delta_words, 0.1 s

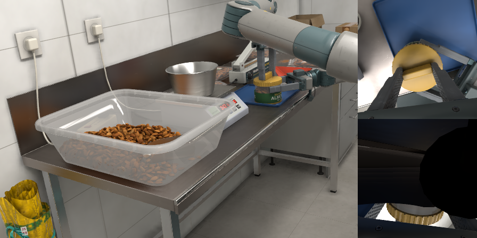R 304 443 1560, -98 1 -21, 21 0 -98, 99. L 310 398 1561, 0 100 0, 72 0 70, 60. Base. Camera 508, -3 33 94, 99 10 0

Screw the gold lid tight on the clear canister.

R left 1 ccw 1 close 10 L right 1 down 9 near 1 cw 4 close 10 B500500500
